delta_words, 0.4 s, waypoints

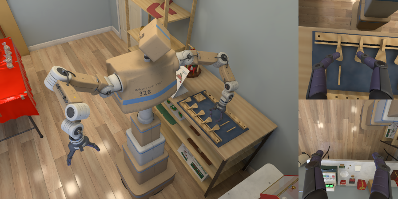R -303 951 532, 0 100 0, 86 0 52, 126, tips 0 -74 146, 0 74 147. L 528 1297 1060, -25 95 -19, -61 0 79, 43, tips 0 30 145, 0 -29 146. Base. Camera 1417, 1 72 70, 100 -2 0

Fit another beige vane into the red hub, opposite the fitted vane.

R left 1 tipaway 0i500500500 L down 35 near 49 cw 6 open 1t500501501i500499500 B500500500
